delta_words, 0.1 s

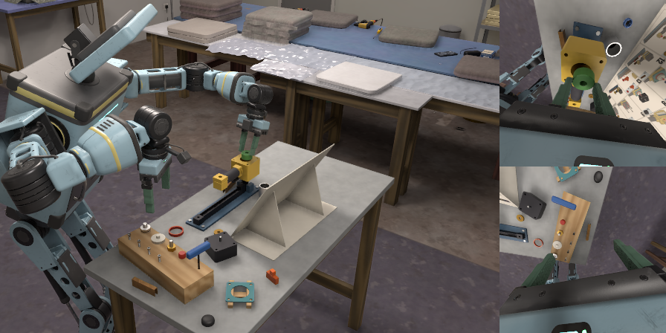R -225 726 1152, 0 100 0, -19 0 -98, 110. L 6 863 1690, -21 94 -27, 79 0 -62, 39. Base. Camera 1042, 1 48 88, 100 -2 0

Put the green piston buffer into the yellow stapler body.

R right 0 L left 5 down 5 away 4 close 9
